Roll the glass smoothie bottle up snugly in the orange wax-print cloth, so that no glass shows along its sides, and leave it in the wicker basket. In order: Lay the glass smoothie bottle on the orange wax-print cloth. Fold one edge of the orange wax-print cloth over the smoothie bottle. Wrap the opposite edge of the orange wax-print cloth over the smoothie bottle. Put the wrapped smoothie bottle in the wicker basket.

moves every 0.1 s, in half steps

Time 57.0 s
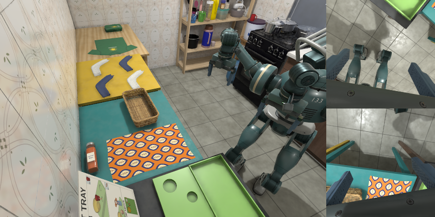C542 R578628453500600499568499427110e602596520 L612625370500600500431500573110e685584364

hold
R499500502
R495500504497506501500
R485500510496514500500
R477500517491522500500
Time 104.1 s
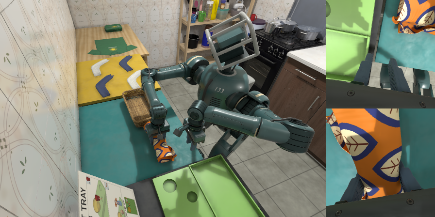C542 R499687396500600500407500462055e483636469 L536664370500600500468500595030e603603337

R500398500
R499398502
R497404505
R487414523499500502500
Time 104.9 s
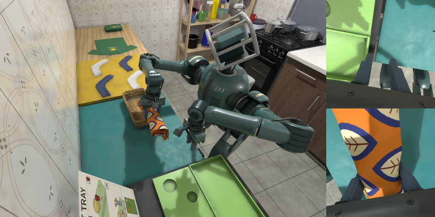C542 R489658413493600497408492462055e480621484 L536664370500600500468499595030e603603337

R450500591497498510500
R449500593496500511500
R452500592496500511500
R452500592497498510500
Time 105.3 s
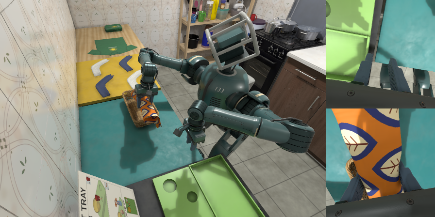C542 R478659433485599493409483462055e478623507 L536664370500600501468499595030e603603337

R450502591497498510500
R451502590496500511500
R452500592498500512500
R452500592499500511500
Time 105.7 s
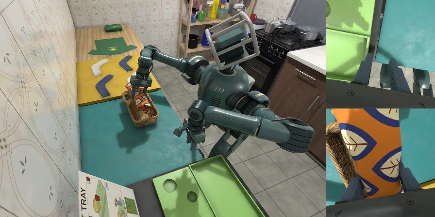C542 R467660454476597490411474462055e481628529 L536664370500600501468499595030e603603337

R454500584497500510500
R473498551
R493496517
hold
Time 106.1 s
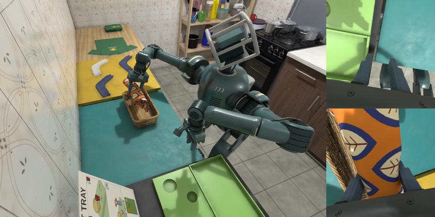C542 R462660463473596488412471462055e486631541 L536664370500600501468499595030e603603337

hold
hold
hold
hold
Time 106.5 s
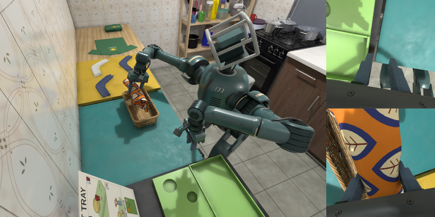C542 R462660463473596489412471462055e486631540 L536664370500600500468500595030e603603337

hold
hold
hold
hold
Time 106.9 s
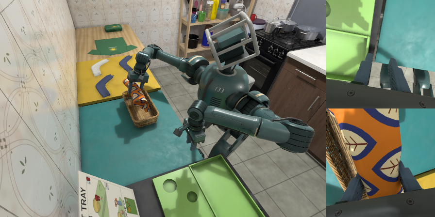C542 R462660463473596488412471462055e486631540 L536664370500600500468500595030e603603337

hold
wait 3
R495538502498498503500e506510513
R491578504497498505500e511526525
R492594507497500505500e511532525
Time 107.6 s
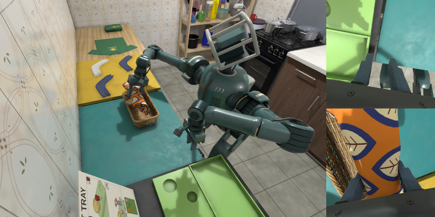C542 R461669463471595487413469462055e487634543 L536664370500600500468500595030e603603337

R499584506e510526519
R511574509502500497500
R522562510504500489500
R530552512510500478500
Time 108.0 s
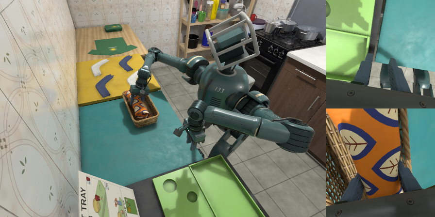C542 R462686465474596488412471462055e488639546 L536664370500600500468500595030e603603337

R535548515512500470500
R533542514514500467500
R530532512513500468500
R518514505509500480500
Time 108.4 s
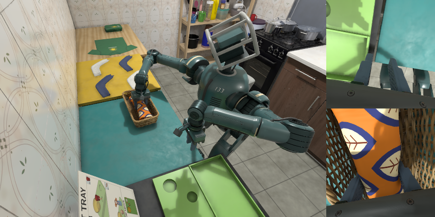C542 R469695468496600498408496460055e486641543 L536663370500600500468500595030e603603337

R509510505
hold
hold
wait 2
R505512503501500498513
